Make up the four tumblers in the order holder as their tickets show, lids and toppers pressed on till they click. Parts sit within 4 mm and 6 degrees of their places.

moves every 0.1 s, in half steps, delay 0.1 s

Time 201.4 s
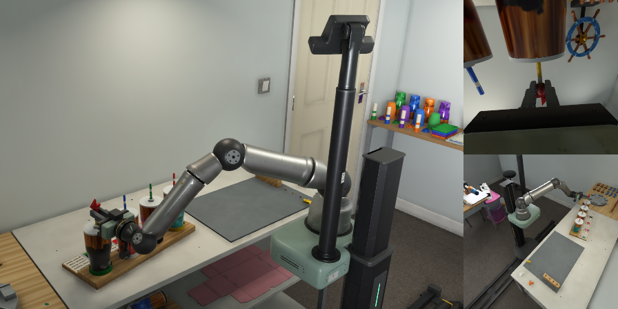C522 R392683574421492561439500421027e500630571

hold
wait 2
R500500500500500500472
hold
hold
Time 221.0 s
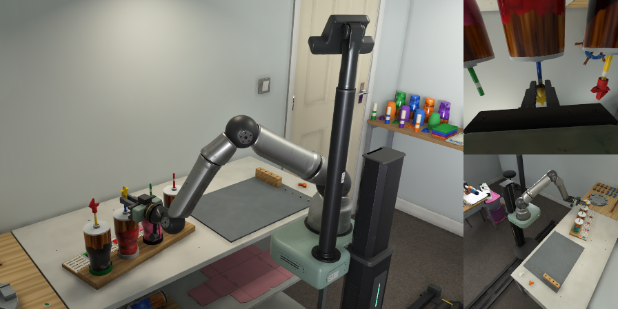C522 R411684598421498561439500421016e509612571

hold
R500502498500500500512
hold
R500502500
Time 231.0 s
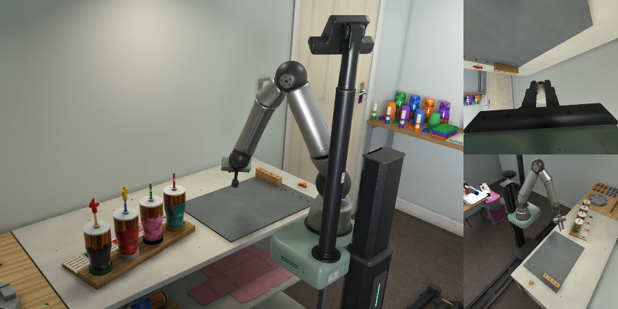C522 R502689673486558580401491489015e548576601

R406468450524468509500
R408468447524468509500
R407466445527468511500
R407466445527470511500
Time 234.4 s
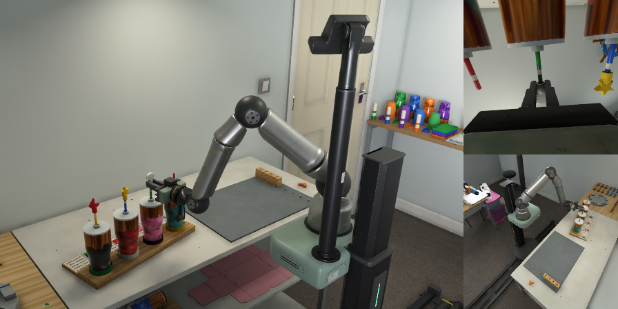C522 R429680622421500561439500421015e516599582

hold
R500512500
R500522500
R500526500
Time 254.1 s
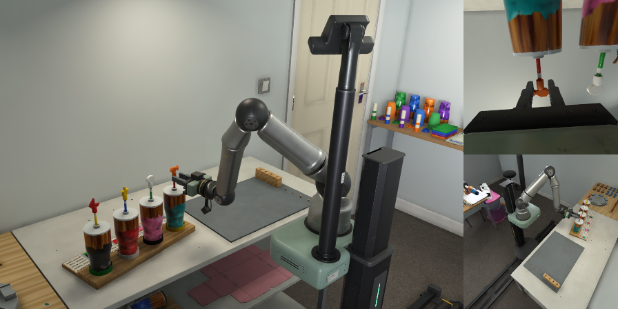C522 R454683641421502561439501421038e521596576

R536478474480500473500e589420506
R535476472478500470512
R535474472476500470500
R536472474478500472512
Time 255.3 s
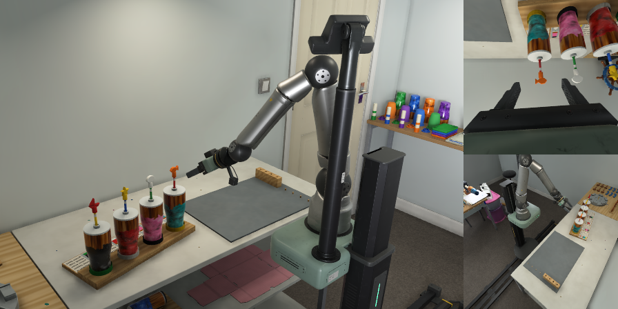C522 R471670627435558550439500421081e568568587

R494500473502500500495
R486498442502500502488
R473498418503500504500
R459500408506500509482
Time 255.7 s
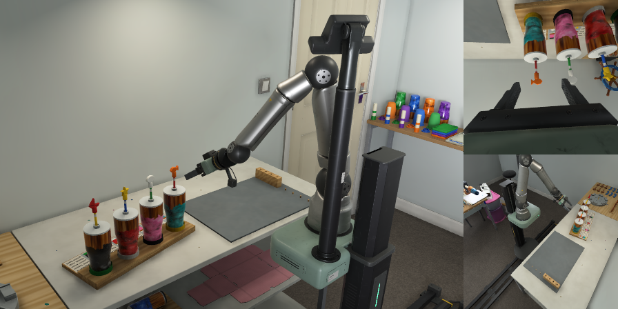C522 R469670619435556551439500421081e566569584

R446504405513500516500e447524431
R439506408517500521481e436536415
R430508416517500525500
R424512426517500525495
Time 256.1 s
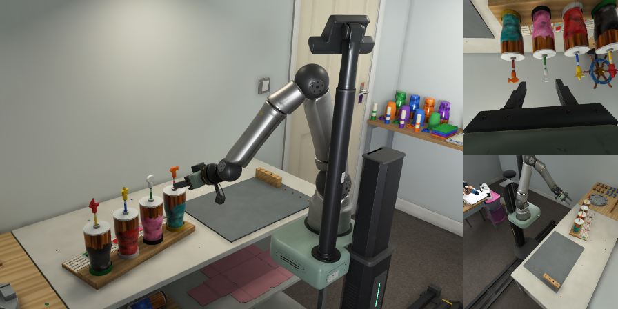C522 R457671598429542556439500421057e553576567

R417516433517500521500
R412518438516500519492
R409520445517498521500e432582428
R406522450517498521494
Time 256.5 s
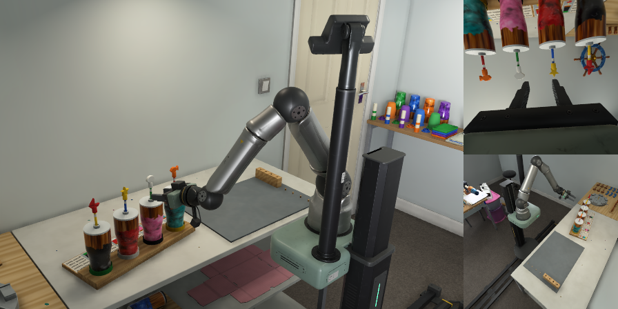C522 R438674584424523560438500421044e537593550

R405524454516498519500
R404526460514500518493
R401524465514500518500
R405522472514498518497
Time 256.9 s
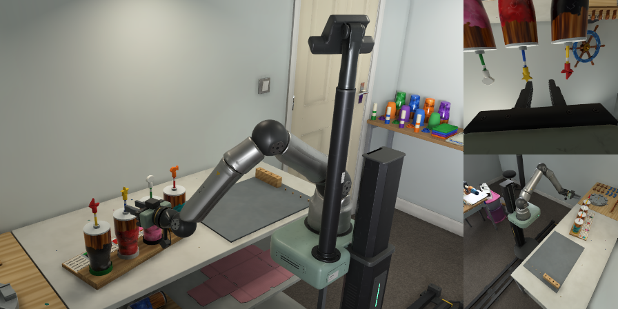C522 R417680574422504562438500421031e523614541

R419518484511498514500
R437510492508498509500
R450504504505498505500
R456502513
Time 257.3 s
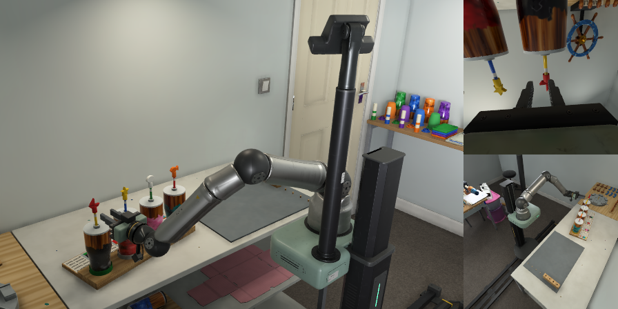C522 R400684570421493561439500421028e514630541

R463498518500500500500
R469496520
R482496514
hold
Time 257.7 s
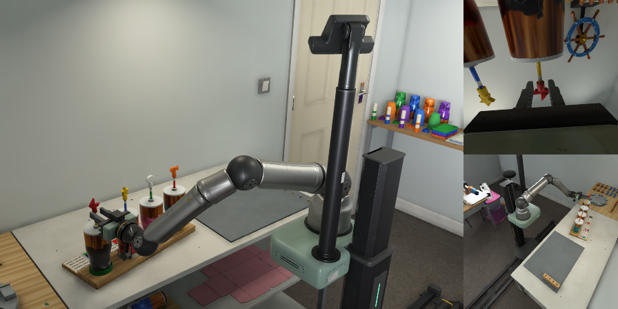C522 R393684574422492561438500421028e511633544

hold
R498500502
R497500505500500500472
R497500505
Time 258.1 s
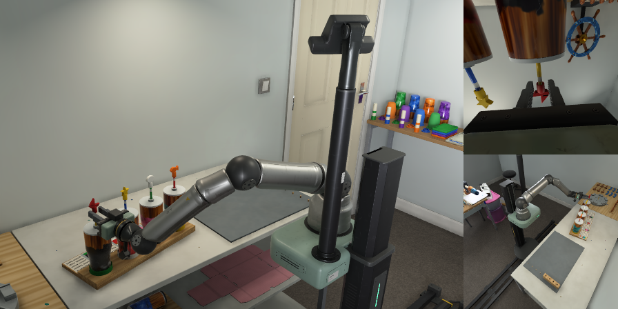C522 R392683575421492561439500421028e510633544

hold
hold
hold
R500498500500500502500
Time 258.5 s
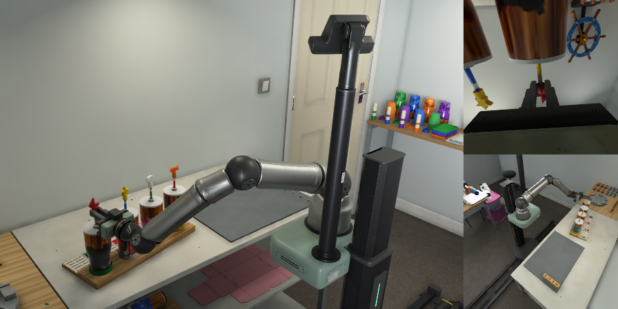C522 R392683575421492561439500421015e510633545

R502494498503500504500
R504494497505500505500
R504498497505500505500
R502504500
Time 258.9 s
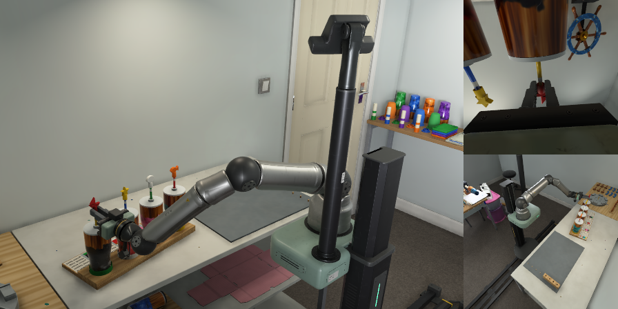C522 R393683575422488561439500421015e510634544

R500506500500500502513
hold
hold
R500500500
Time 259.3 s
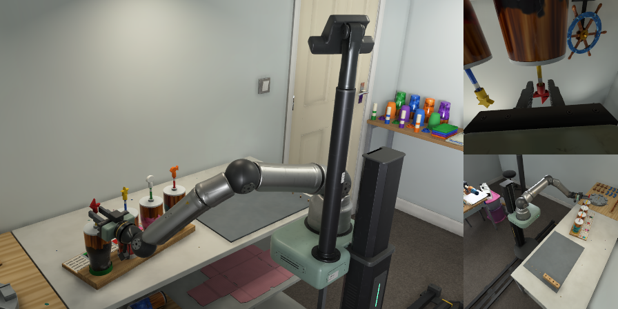C522 R393683575422487561439500421028e510635544

hold
hold
R523502481
R546500464500500498520
R556482456491500487500
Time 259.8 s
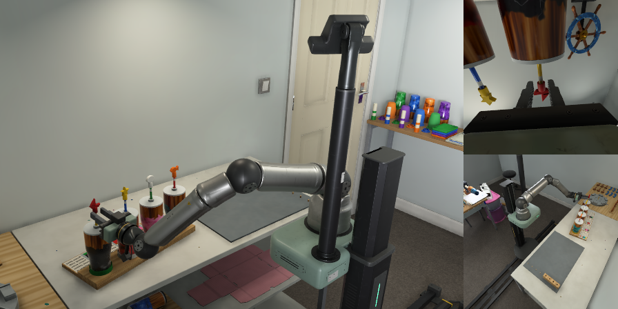C522 R396684572422488561439500421030e511634542

R555464458481500477524
R559450458478500472500
R558450454478500472511
R547458462481502477500
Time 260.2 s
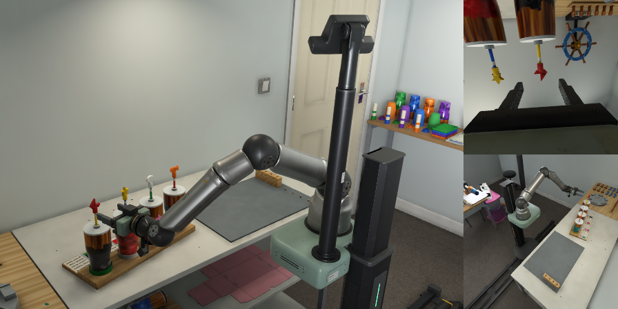C522 R410674561421512561439500421080e525610542

R532468475486500482500
R516484487
hold
hold
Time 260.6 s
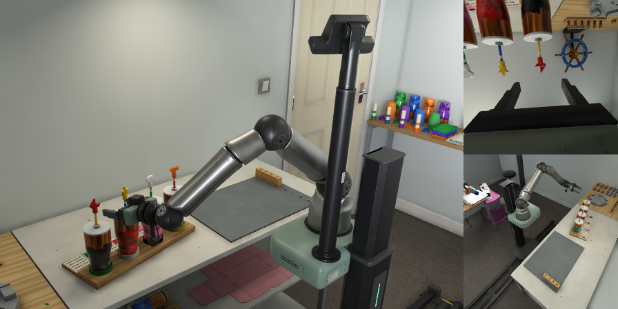C522 R415670557423522559439500421080e529603545

hold
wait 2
R500500500500500498500
hold
hold
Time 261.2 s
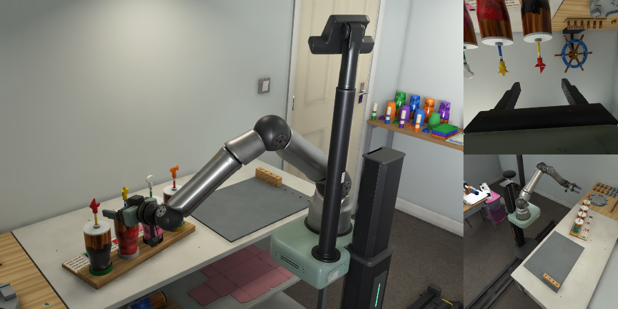C522 R415670557423522559439500421080e529603545

hold
hold
hold
hold
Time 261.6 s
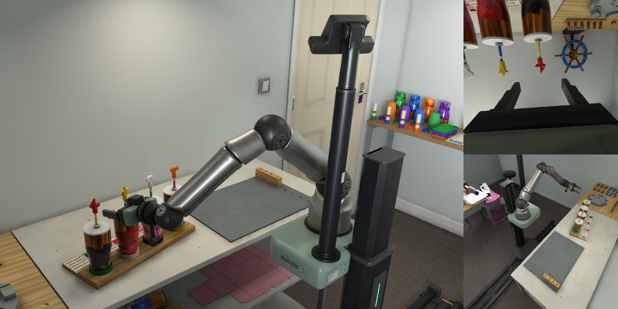C522 R415670557423523559439500421080e529603546

hold
hold
hold
hold
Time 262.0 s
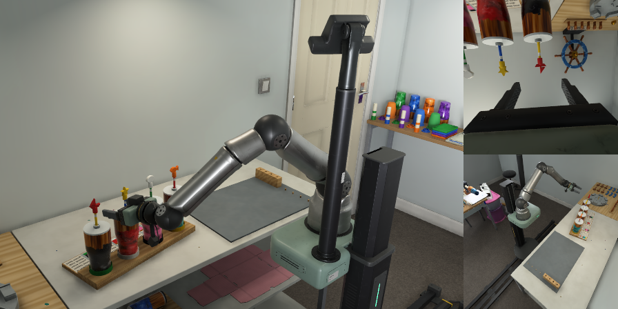C522 R415670557423523559439500421080e529603546

done
